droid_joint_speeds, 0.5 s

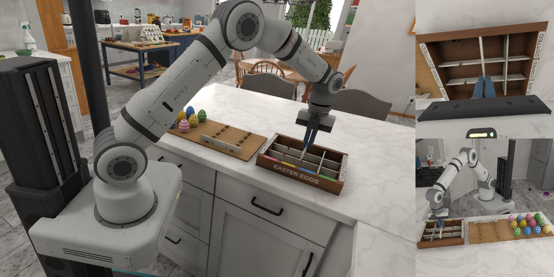R joints -32 39 80 -3 65 -33, 580 314 79, -3 -8 -100, 92 -39 0, 3. Torso joints 508. Base. Camera 322 -434 475, -11 87 -48, 99 15 6

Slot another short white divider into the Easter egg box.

[0.00, 0.02, 0.03, 0.00, -0.06, -0.02, 1.00, 0.000, 0.000, 0.000, 0.000]
